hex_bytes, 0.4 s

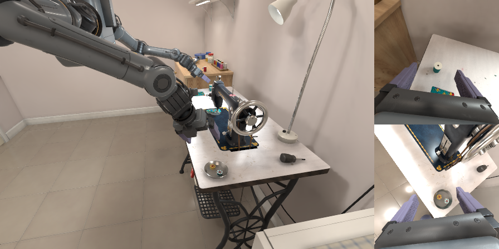R 42 345 518, 41 83 38, 91 -32 -27, 94. L 125 380 1345, 71 67 22, 29 0 -96, 94. Base. Camera 1238, -2 50 87, 100 3 0

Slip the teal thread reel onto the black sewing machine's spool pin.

8008008008008008000006F5848A458008008004C2800800800
